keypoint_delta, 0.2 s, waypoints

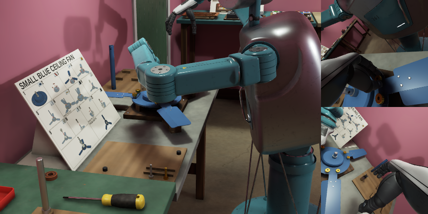R 83 343 1770, 0 100 0, -100 0 -3, 86, tips 15 -4 124, 21 97 125, 4 98 125. L 17 536 1492, 0 100 0, -78 0 -62, 11, tips 15 -34 125, 24 -61 126, 7 -60 126. Base. Camera 616, -1 36 93, 100 2 0

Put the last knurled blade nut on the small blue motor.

R500500500505500500496500500t500500500i500499500m500500500 L500501501504500516495500484t501486496i498513496m500505498 B500500500
